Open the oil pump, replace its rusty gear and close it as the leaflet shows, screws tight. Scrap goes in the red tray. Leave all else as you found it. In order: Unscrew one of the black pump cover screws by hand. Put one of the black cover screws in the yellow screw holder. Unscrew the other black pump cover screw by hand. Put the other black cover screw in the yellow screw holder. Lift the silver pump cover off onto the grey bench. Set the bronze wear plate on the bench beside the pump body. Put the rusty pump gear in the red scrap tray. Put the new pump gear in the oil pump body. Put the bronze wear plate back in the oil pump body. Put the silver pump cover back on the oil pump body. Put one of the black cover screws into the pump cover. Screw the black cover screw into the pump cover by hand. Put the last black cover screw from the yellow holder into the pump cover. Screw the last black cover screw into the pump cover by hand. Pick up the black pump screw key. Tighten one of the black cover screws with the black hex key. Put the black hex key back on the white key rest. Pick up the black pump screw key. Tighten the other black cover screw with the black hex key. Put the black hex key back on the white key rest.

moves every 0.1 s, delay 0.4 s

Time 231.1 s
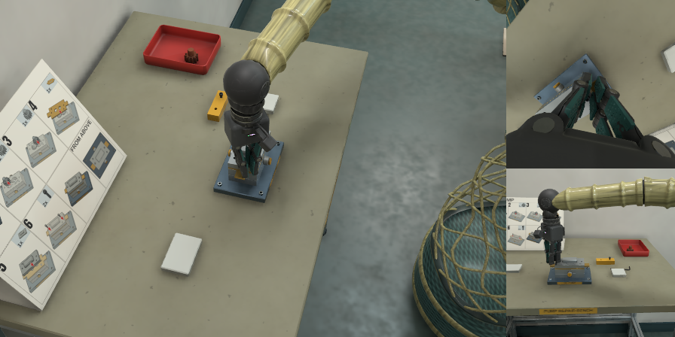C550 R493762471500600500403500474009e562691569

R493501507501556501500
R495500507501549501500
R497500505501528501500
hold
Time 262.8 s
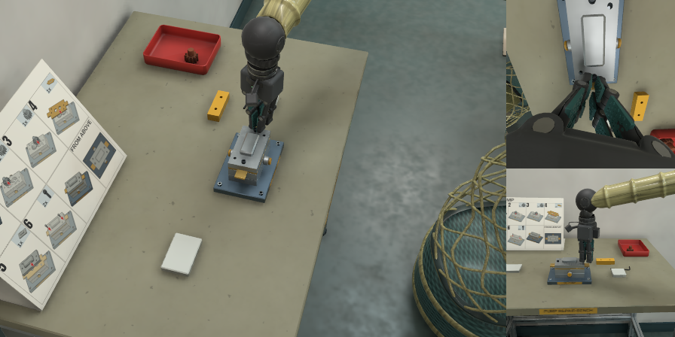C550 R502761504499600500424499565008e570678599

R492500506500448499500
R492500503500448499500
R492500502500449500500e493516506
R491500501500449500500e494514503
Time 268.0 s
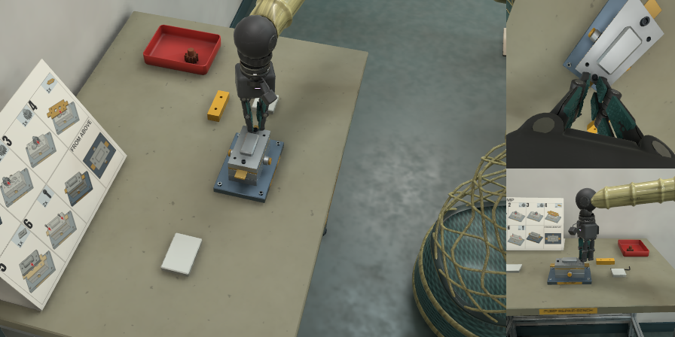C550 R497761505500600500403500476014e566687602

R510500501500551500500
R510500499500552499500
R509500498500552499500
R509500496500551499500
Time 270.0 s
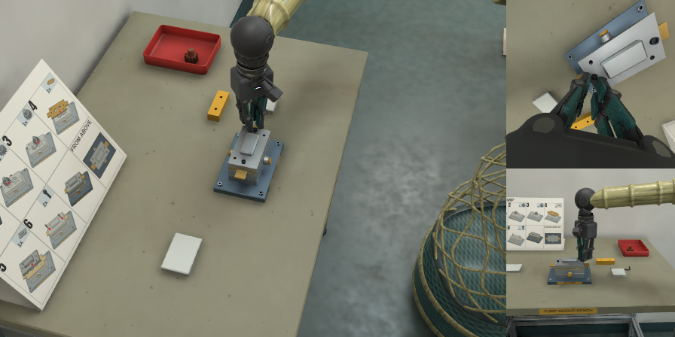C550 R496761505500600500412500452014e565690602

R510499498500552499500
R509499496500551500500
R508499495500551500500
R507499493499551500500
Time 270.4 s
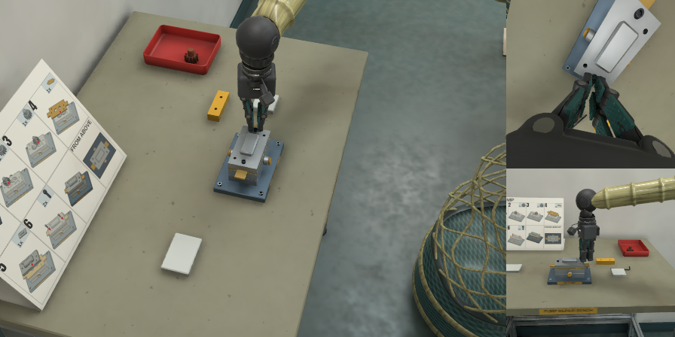C550 R499761505499600500400499508008e567685602

R505499494499543500500
R503499497500524500500
hold
hold
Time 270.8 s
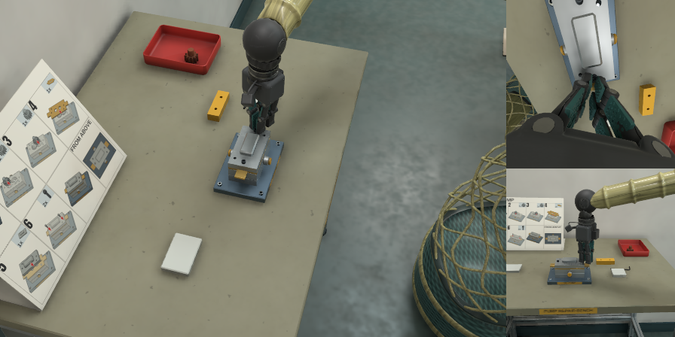C550 R502761503500600501434499575008e570677599

R499499504500478500514
R496499507500457500506
R494499507500449499500
R492500505500448499500e493517508
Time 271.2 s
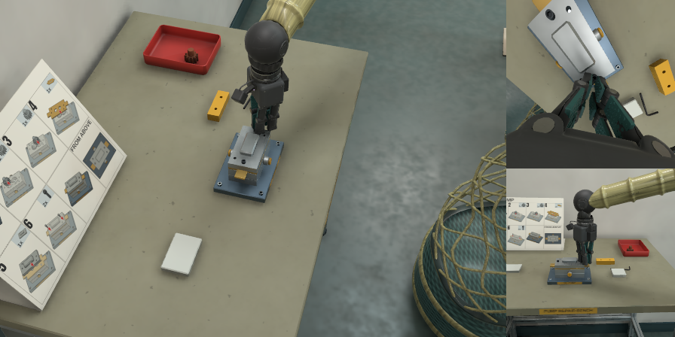C550 R503761502500600501461499592008e571673596

R492500503500448500500
R491500502500449500500
R491501500500449500500
R491500498500449500500
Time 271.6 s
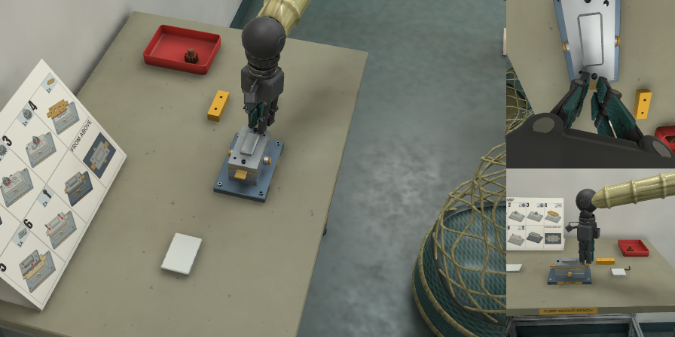C550 R501761505500600500415500553014e569679600

R492500497501452500486
R498500499500484500500
R504501501500524500500
R508501502500546501500
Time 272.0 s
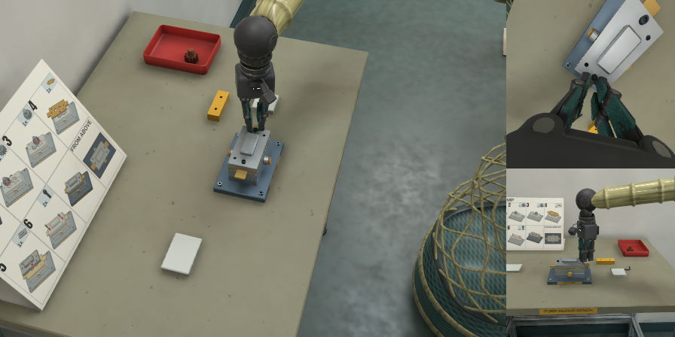C550 R497761505500600500402500478014e566686602

R510501501500551500500
R510500499500552500500
R509500497500551499500
R509500496500551499500
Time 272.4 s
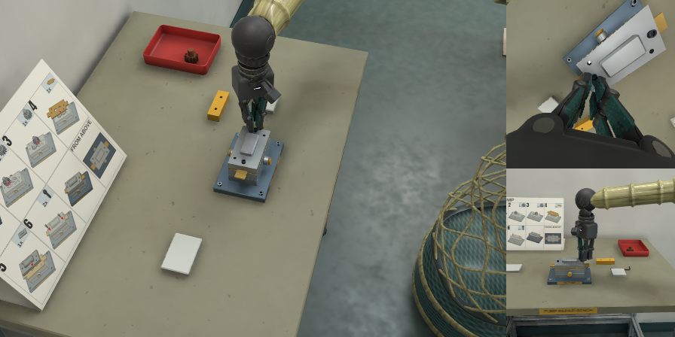C550 R497761505500600500403500475009e565689602

R508500494500551499500e508480487
R507500493500550500513
R503500496500524500500
R498500503500483499500
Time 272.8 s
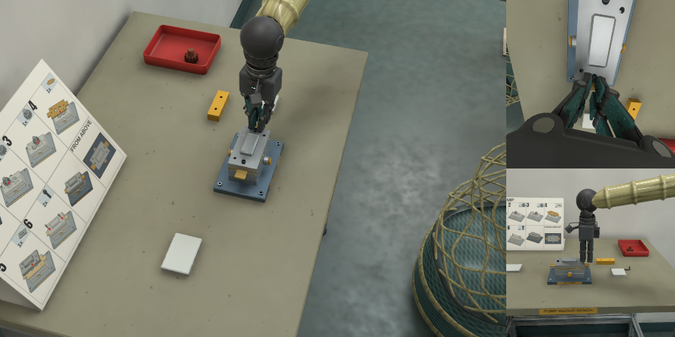C550 R501761504499600500414500550009e568681601

R494500506500456499493
R493500506500449500500
R492499504500449500500
R491500502500449500500
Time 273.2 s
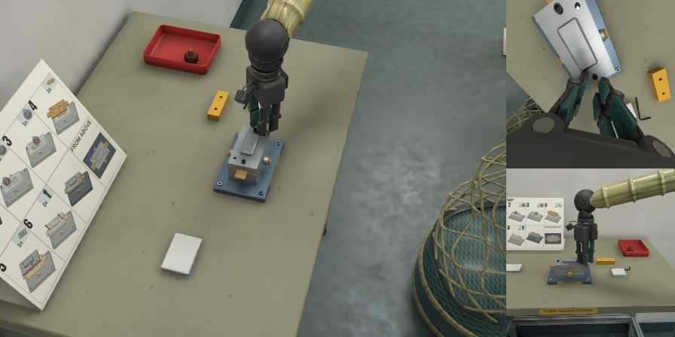C550 R503761503500600500447500584021e571674597

R491501501500449500500
R491500499500448500500
R491499497501449500500
R495500498501469500486
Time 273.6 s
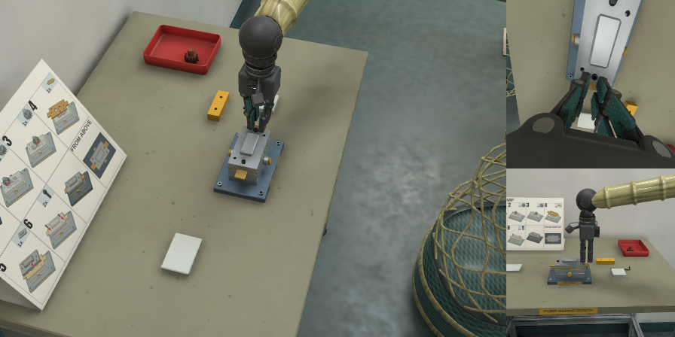C550 R500761505500600500403500525014e568682602

R502501500500509500500
R508499502500539501500
R509500502500550501500
R510500500500551500500
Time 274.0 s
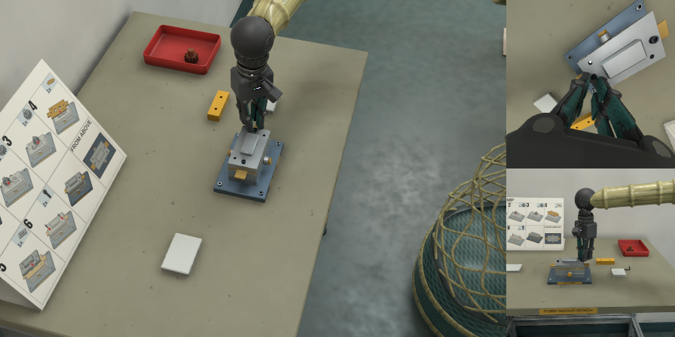C550 R496761504500600500412500453014e565690602

R509500498500552500500e508480495
R509500496500551499500e508479492
R508500495500551500500
R507500493500551500500
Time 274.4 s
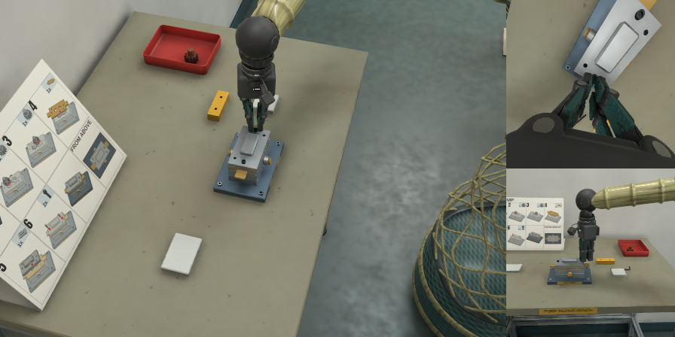C550 R499761505499600500400499507008e566686602

R505500494500538500514
R500499500500499499500
R496500506500465499500
R493501507500451500492
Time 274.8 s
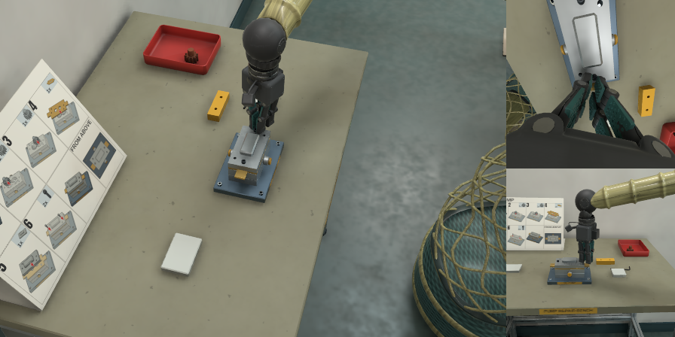C550 R502761503499600500433499575008e570678599

R492500505500448500500
R492499502500448500500
R491499501500449500500
R491500500500449500500
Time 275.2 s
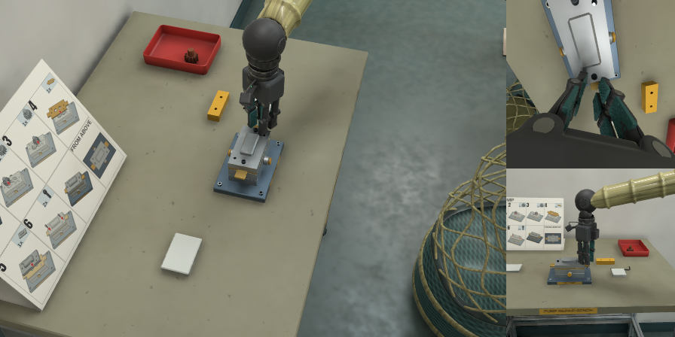C550 R502761504500600501425500566022e570677599

R491501498500449499500
R493500497500456500486
R499501499500492500500
R506499502500530500500
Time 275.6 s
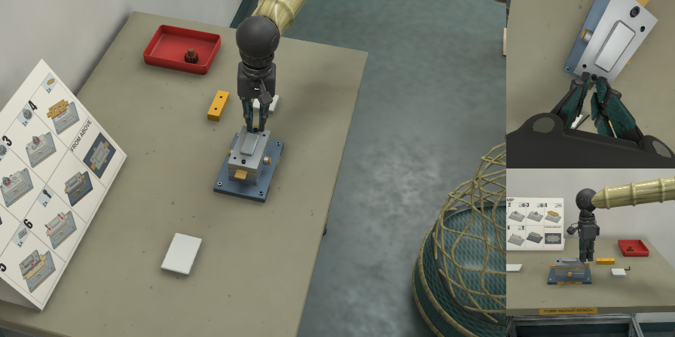C550 R498761505499600500400499494014e566685602

R509499502500548501500
R510499501500552500500
R510499499500552499500e508480495
R509499497500551499500
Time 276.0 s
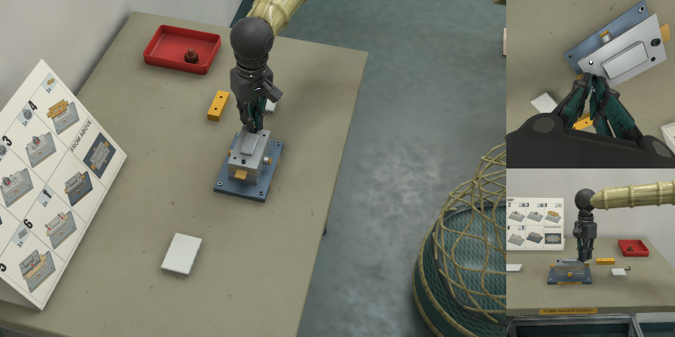C550 R496761505500600500408500461009e564691602

R509499495500551500500
R508499494500551500500
R506499493500549500500
R504499495500533500500
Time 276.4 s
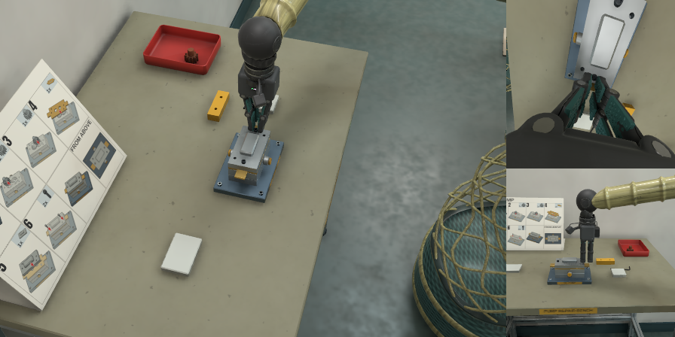C550 R500762505500600500407500537009e567683602

R502499498500514500500
hold
hold
R499499503500478499513
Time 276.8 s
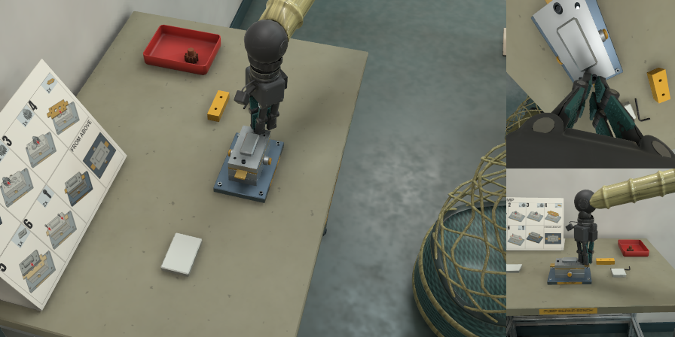C550 R503762502500600500455499589009e570675597

R496499506500456499505
R494500507500448500500
R492500506500449500500
R492500504500449500500
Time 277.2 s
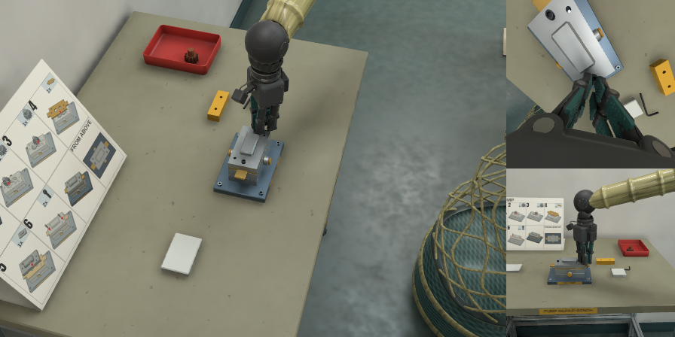C550 R503762502500600500457499590009e571674596

R491500502500449500500
R491500500500449500500
R491500498501449500500
R492500497501452500486
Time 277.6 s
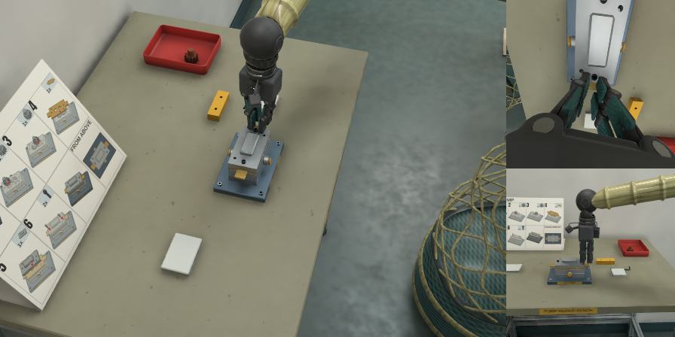C550 R500761505500600500407500536014e568682601

R498500498500484500500
R504500501500524500500
R508500502500546500500
R509500501500551500500e508480499
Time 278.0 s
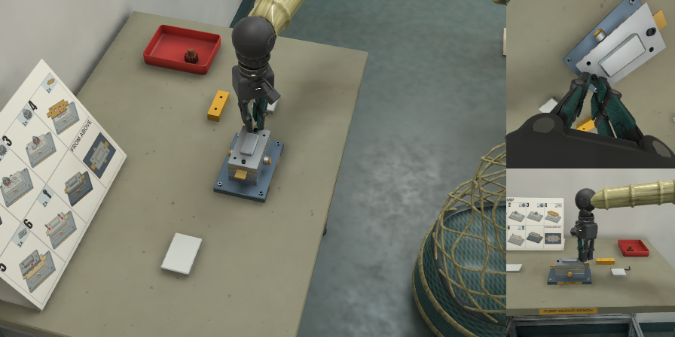C550 R496761505500600500412500453012e564691602

R510500499500551500500
R509500497500552500500
R509500496500552500500
R508500494500551500500
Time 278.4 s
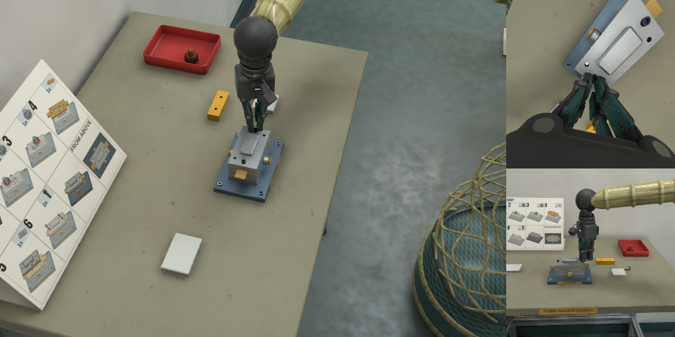C550 R498761505500600500400500494008e565688603

R507500493500550499514
R503500496500524499500
R499500502500483500500
R495500506500457500493
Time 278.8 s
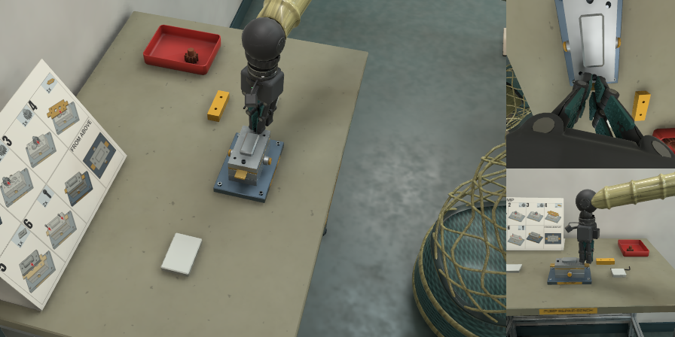C550 R502761504499600500425499566008e569680600

R492500506500449499500
R492500504500448499500
R491500502500449500500
R491500501500449500500
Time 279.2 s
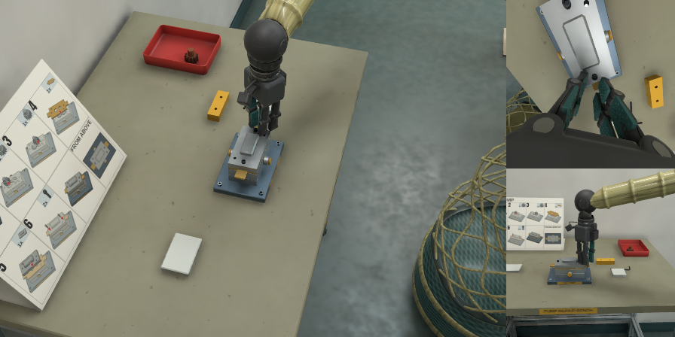C550 R502761503500600500433499574022e570677598

R491500499500449500500
R491500497500448500500
R495500498500468500486
R502500501500509500500
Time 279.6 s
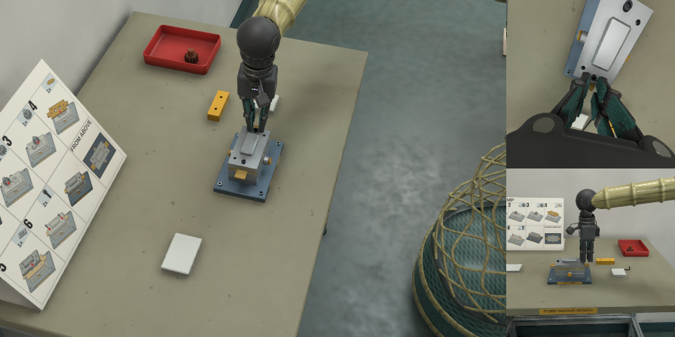C550 R498761505500600500400500506014e567685602

R507499503500540501500
R509499502500551500500
R510499500500552500500
R509499498500552500500e508479494
